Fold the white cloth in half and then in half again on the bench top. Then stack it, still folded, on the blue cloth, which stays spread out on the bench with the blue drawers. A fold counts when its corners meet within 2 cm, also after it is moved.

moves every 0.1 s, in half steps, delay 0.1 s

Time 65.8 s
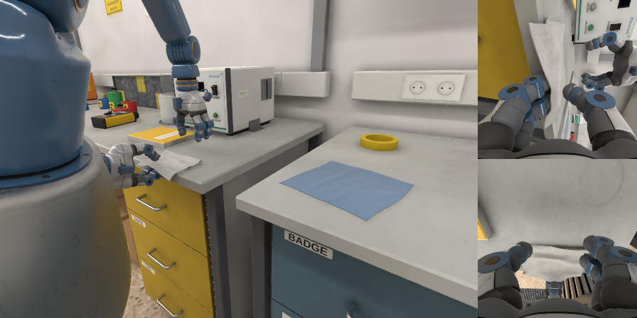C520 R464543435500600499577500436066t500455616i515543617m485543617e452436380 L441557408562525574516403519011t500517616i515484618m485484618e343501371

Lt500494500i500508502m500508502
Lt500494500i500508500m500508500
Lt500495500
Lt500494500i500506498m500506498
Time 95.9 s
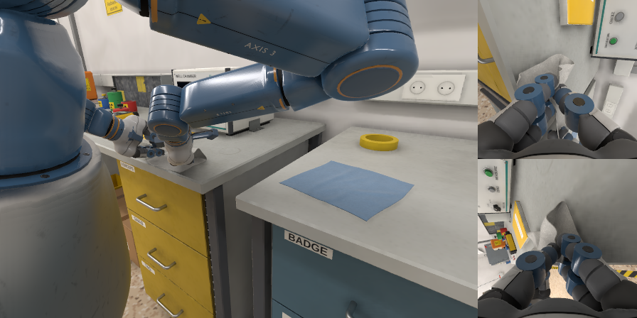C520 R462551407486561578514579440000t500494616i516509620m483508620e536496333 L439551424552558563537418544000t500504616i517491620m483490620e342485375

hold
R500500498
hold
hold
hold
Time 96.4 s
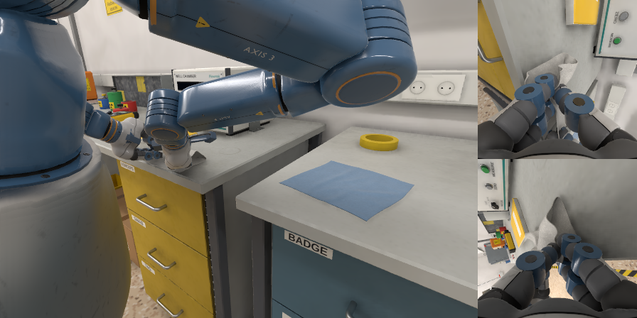C520 R461551406486561578514579440000t500494616i516509620m483508620e536497333 L438552423552558563537419544000t500504616i517491620m483490620e342485375

R498506498502498500500 L494504496500492500500
R496512496504496500500 L490508491500486498500
R496512496504496500500 L491510489502482498500
R498510496504498502500 L492508492504482498500
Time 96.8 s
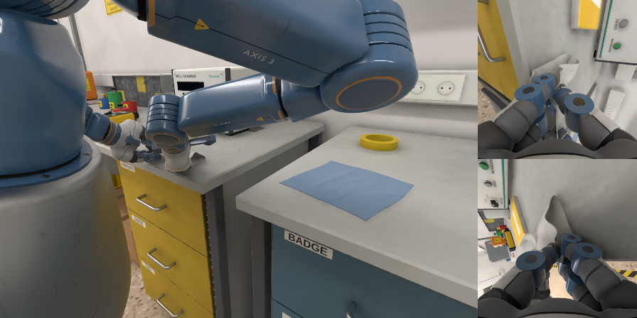C520 R460553406484560579515580442000t500494616i516509620m483508620e536499332 L437553422547557567533418547000t500504616i517491620m483490620e342490374

R498508498502500504500 L496506496502486498500
R500504498500502504500 L498504498500490498500
L498502500500494500500
hold
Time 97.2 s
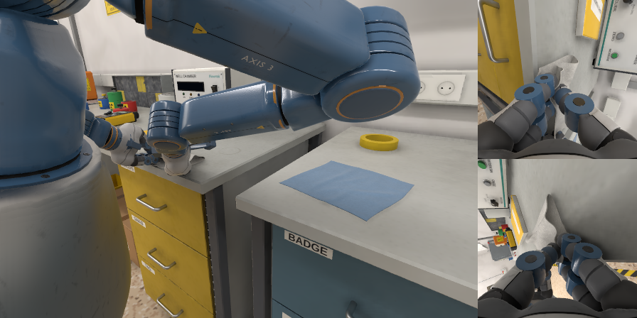C520 R460555405483559579512581443000t500494616i516509620m483508620e536501330 L436554421542556571528417549000t500504616i517491620m483490620e343493373

hold
R500496498 L500496498
R500492498t500504497i499496498m501496498 L498492498t500497497i498504498m502505498
R500490500t500495499i499503498m501503498 L500490502t500505499i498498498m502499498
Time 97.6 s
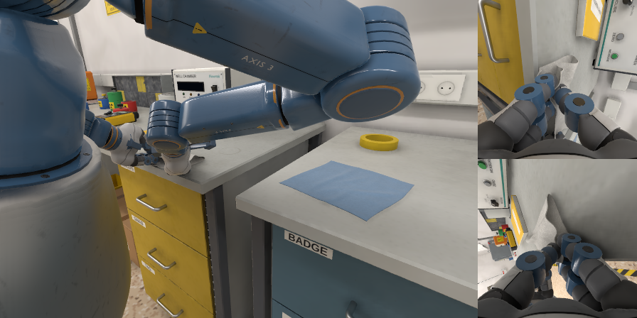C520 R460554405483559579512581443000t500494616i516509620m483508620e536500330 L436554421542556571528417549000t500504616i517491620m483490620e343493373

R500490502t500486500i499509498m501511498 L500490504t500515501i498490499m502490499
R502492498t500485500i499512499m502512498 L498492500t500517500i498487499m502490497
R503496490t500485500i499514500m502514499 L494494492t500517499i498484498m502487497
R505498480t500492500i500508500m501508500 L487498483t500509499i499492499m500492499
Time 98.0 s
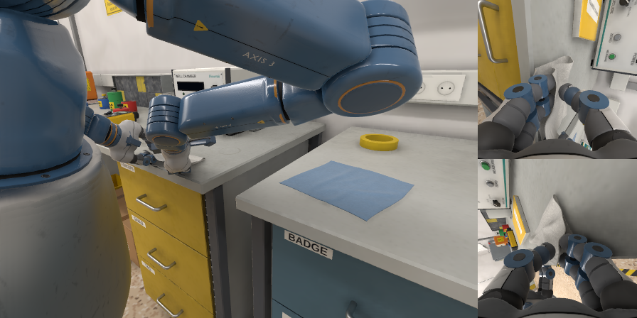C520 R460552405483559579512581443012t500482616i515516618m485516617e537499330 L435552421542556571528417549011t500518616i516484618m485484617e342492373

R508498472t500499500i500501500m500502500 L481500477t500500499i500500499m500499500
R510496467t500498500i500503499m500503500e508502464 L480498473t500502500i500498500m500497501
R508494466t500498500i500504500m500503500 L480494473t500504500i500496500m500496500
R508488468t500495500i500506500m500505500 L479486475t500506500i500494500m500494500
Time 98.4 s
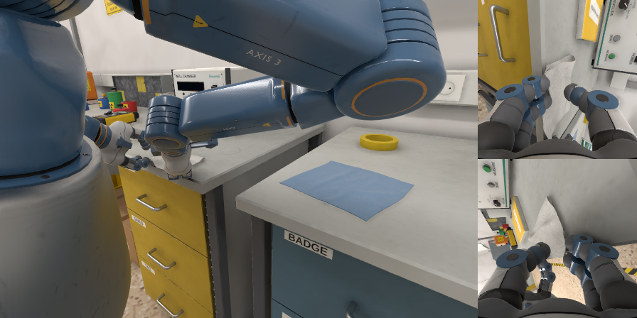C520 R462552398483559579512581443019t500478616i515520617m485520617e539499323 L431552416542556571528417549019t500522615i515480617m485480617e337492371

R508482472 L481480479
R505488484i500503500 L489488487
R502496496m500502500 L498496496
hold
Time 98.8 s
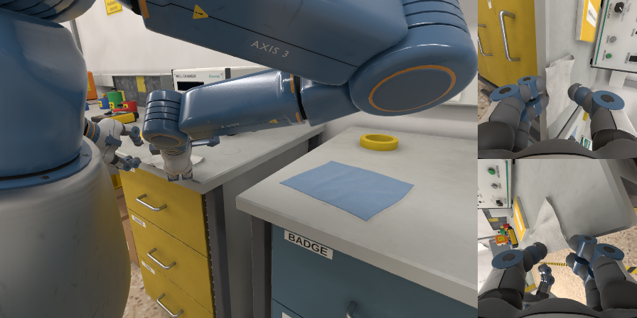C520 R463549394483559579512581443027t500474616i515524617m485524617e540497320 L429549413542556571528417549028t500526615i515476617m485476617e334490370

hold
L508492508483500511500t500503500i500496500m500496500
L517484517465502524500t500504500
L527478526456502528500i500496500m500496500
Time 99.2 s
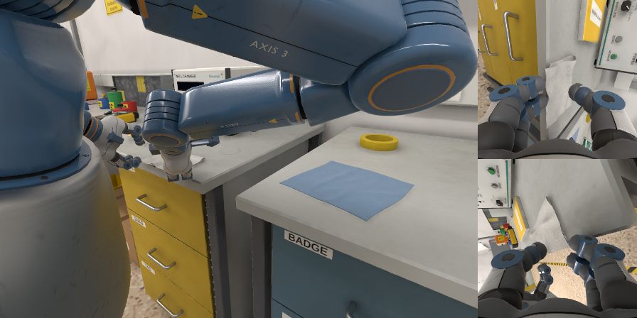C520 R463549395483559579513581443028t500474616i515525617m485524617e540497320 L430548415537568563535427559032t500528615i515473617m485473617e340480374

L532478530456502528500
L534478534456502528500
L538484536456502528500
L540496536456500526500
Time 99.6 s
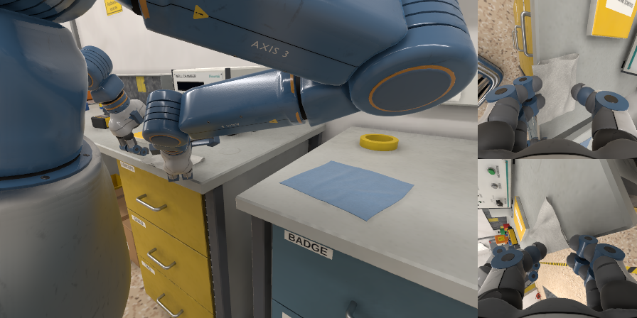C520 R463549394483559579512581443028t500474616i515525617m485524617e540497320 L437543423521591537548458577036t500530615i515471617m485471617e360461380

L540508532454502525500
L529522524456502526500
L519534515461502524500
R500498498 L512538509473502516500
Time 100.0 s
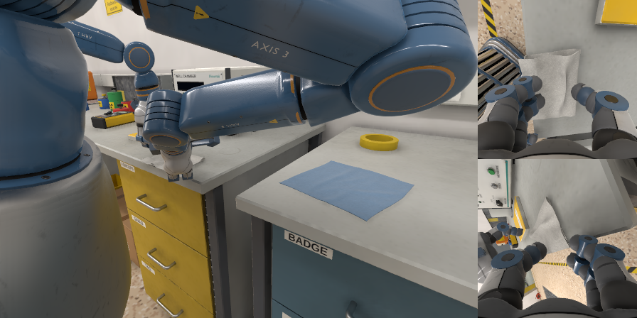C520 R463549395483559579512581443028t500474616i515525617m485524617e540497320 L444548428503600506554494584037t500530615i515471617m485471617e383471381

L504536504
L498528504
L498520502
L500512500500498500500
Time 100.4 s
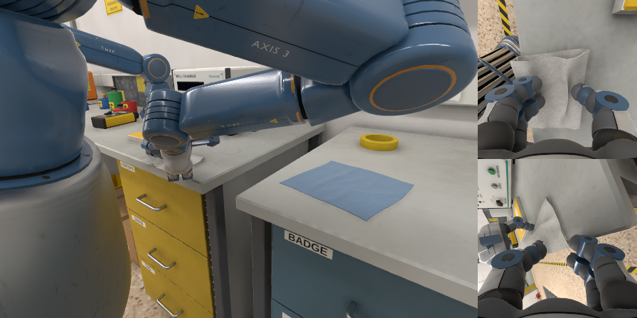C520 R463549394483559579513581443028t500474616i515525617m485524617e540497320 L445554429500600501555499584037t500530615i515471617m485471617e389477380

hold
L500500500500500500500
hold
hold
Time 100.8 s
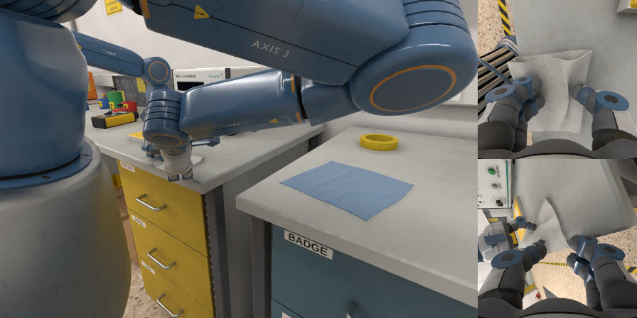C520 R463549394483559579512581443028t500474616i515525617m485524617e540497320 L445555429500600500554500584037t500530615i515471617m485471617e389478380

L500500500
L500502500
hold
hold
L500500500
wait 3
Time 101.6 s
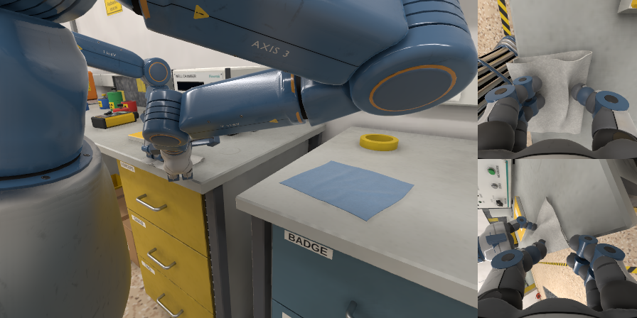C520 R463549394483559579512581443028t500474616i515525617m485524617e540497320 L445556429500600500554500584037t500530615i515471617m485471617e390478380

L500502498
hold
L500502500
L500504500t500502500i500498500m500498500
Lt500504501i500497500m500496500
L502502502m500497500
Lt500508501i500493500m500493500
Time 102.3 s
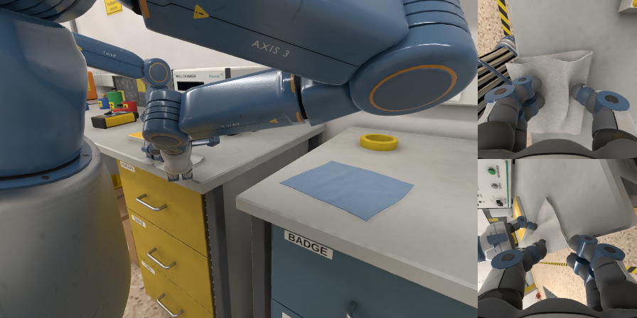C520 R463549394483559579512581443028t500474616i515525617m485524617e540497320 L445556429500600500554500584038t500531615i515470617m485470617e390478380

L502504502t500505501i500495501m500496501
L502504502t500511500i500490500m500490500
L502504502t500507500i500494500m500494500
L502504502t500512500i500489500m500489500
